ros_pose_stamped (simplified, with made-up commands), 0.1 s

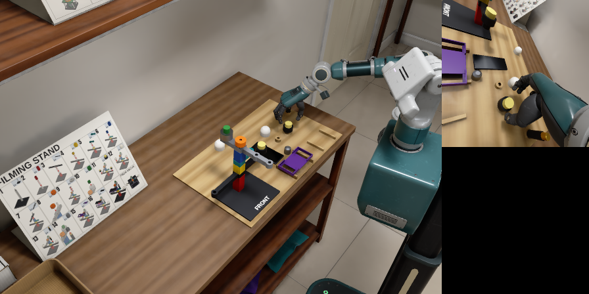R 479 -355 79, 0 -1 -100, 77 64 0, 56, tips 15 11 124, 24 82 125, 6 82 125, -10 40 66, -22 39 60. Base. Camera 53 933 1179, 36 -63 -69, -87 -50 1
pose: {position: {x: 0.4785, y: -0.3550, z: 0.0793}, orientation: {x: 0.426, y: 0.905, z: -0.002, w: 0.003}}
gripper: {position: 0.0558}
thumb: {thumb_x: 0.0147, thumb_y: 0.0113, thumb_z: 0.1242}
index: {index_x: 0.0236, index_y: 0.0822, index_z: 0.1255}
middle: {middle_x: 0.0061, middle_y: 0.0820, middle_z: 0.1250}
ring: {ring_x: -0.0102, ring_y: 0.0399, ring_z: 0.0658}
little: {little_x: -0.0216, little_y: 0.0386, little_z: 0.0599}
base: {forward: 0.0000, left: 0.0000, turn_left: 0.000}

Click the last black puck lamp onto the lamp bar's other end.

pose: {position: {x: 0.4776, y: -0.3549, z: 0.0595}, orientation: {x: 0.426, y: 0.905, z: -0.002, w: 0.003}}
gripper: {position: 0.0530}
thumb: {thumb_x: 0.0147, thumb_y: 0.0143, thumb_z: 0.1243}
index: {index_x: 0.0236, index_y: 0.0792, index_z: 0.1255}
middle: {middle_x: 0.0061, middle_y: 0.0800, middle_z: 0.1250}
ring: {ring_x: -0.0103, ring_y: 0.0404, ring_z: 0.0654}
little: {little_x: -0.0213, little_y: 0.0386, little_z: 0.0599}
base: {forward: 0.0000, left: -0.0001, turn_left: 0.000}
